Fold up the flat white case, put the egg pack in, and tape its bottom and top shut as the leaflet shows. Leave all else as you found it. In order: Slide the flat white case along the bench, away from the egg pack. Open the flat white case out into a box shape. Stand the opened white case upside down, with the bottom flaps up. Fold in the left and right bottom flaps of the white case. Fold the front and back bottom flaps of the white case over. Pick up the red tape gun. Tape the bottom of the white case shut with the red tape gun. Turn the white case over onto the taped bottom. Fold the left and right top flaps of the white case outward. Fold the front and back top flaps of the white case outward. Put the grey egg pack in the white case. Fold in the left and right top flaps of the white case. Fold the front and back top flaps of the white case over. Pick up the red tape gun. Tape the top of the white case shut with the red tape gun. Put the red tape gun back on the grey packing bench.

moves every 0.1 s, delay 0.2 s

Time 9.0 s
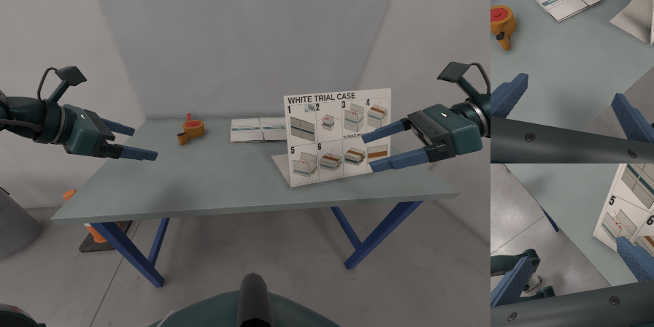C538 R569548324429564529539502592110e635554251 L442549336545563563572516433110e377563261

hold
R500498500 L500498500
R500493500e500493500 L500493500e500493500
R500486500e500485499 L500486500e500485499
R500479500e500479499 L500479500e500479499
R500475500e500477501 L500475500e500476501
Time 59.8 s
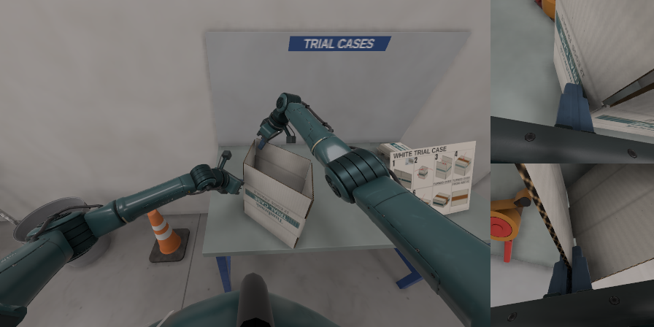C538 R519589397467590529434500425003e556551309 L503613368550565557575501433000e412580293

L521500503e518503506
L507500502e506501502
Le501500500
R499502499499501500500
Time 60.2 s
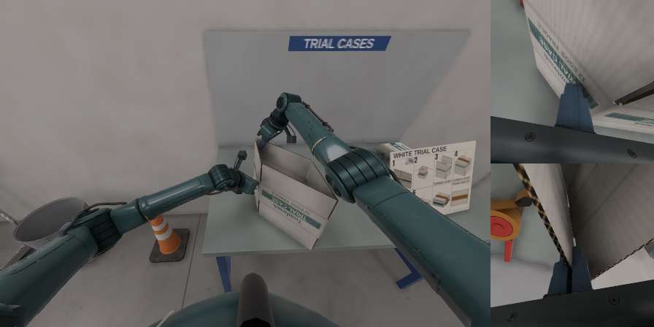C538 R520589397467590529434500425003e556551309 L514613368550565557575501434000e422582297

hold
L498500501
L480500500
L460500501
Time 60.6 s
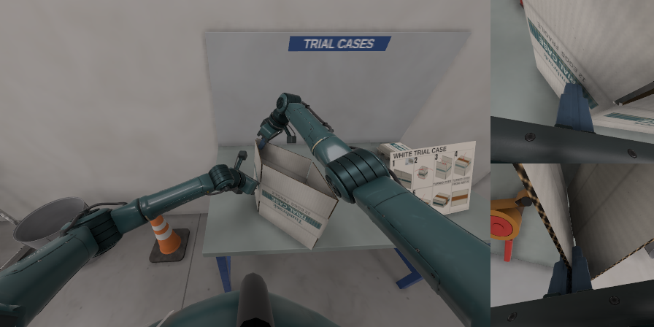C538 R520589397467590529434500425003e556551309 L514613368550565557575501433000e422582297

L450501506
L451501513
L453501517
L455499516e475484492
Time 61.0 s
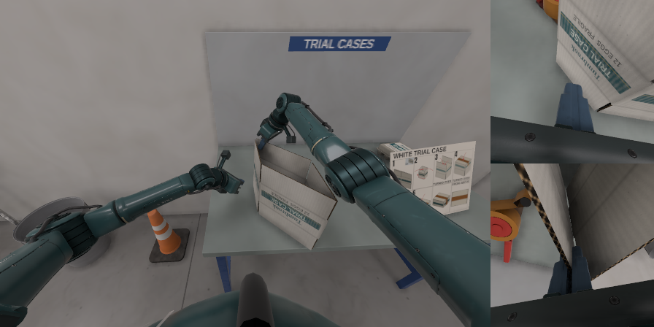C538 R519589397467590529434500425003e556551309 L495613370550565557575501433000e409579292

L458493502e472484487
L462487486e468485480
L471479473e467485476
L479474470e471483478
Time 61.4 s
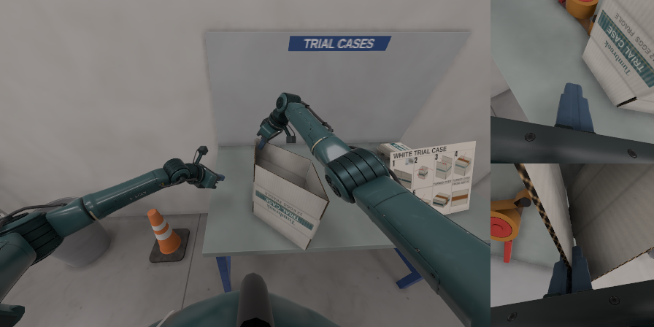C538 R519589397467590529434500425003e556551309 L477610371551565557575501433000e397572286

L489482481
hold
L501500500
hold
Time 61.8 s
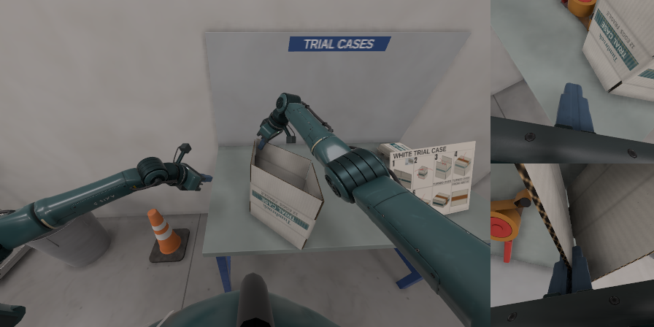C538 R519589397467590529434500425003e556551309 L471602363550565557575501433000e389567280

hold
hold
R495496495499501500500 L494480494500500500540
R490489490498501501500 L488460488500500499540
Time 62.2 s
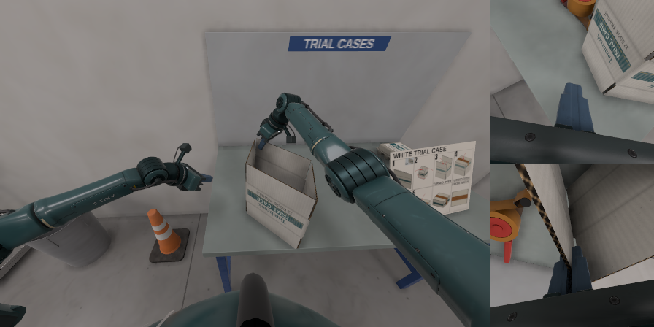C538 R519589397467590529434500425003e556551309 L471603363550565557575501433000e389567280

R488484488499500502500 L485450484500499500540
R489484488499500502500 L486452484500500500540
R489487488498500502500 L487452485500500500538
R487488486 L487454486
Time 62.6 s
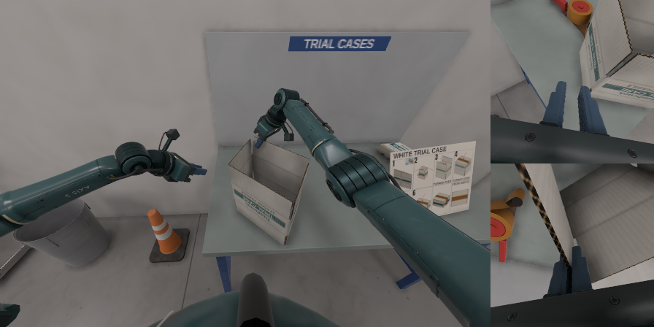C538 R515583392466590527433497426003e557554308 L466584356550564558575501434026e382559275

R487491485 L492472491
R487493485
R486496486
R486495486
